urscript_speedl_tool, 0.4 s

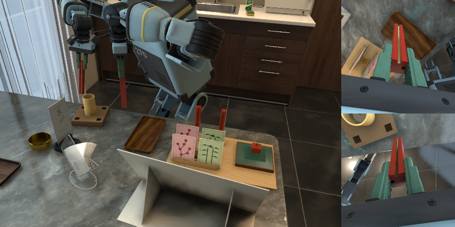R -418 546 1282, -12 99 -10, -98 -11 15, 20. L -169 427 953, 0 100 0, -18 0 98, 19. Base. Camera 783, 1 53 85, 100 -3 0

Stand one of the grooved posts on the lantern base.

speedl(in_tool([0.011, -0.041, 0.086, -0.08, 0.10, -0.22]), a=5) # right
rq_move(254) # right
speedl(in_tool([0.000, 0.000, 0.000, 0.00, 0.00, 0.00]), a=5) # left
rq_move(255) # left
set_base([0.000, 0.000, 0.000])
